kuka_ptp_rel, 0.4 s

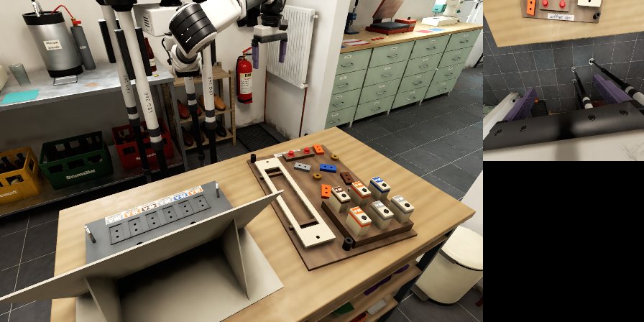R joints 24 113 -59 128 127 -97 113, 434 236 306, 0 0 -100, 0 -100 0, 110. Torso joints 684. Base. Camera 1175 -392 579, -67 45 -60, 57 82 -1

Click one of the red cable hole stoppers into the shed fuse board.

PTP_REL {A1 0.07, A2 0.10, A3 0.27, A4 0.16, A5 0.17, A6 0.00, A7 0.18}
SET_base({forward 71.4, left 64.2, turn_left -2.41})
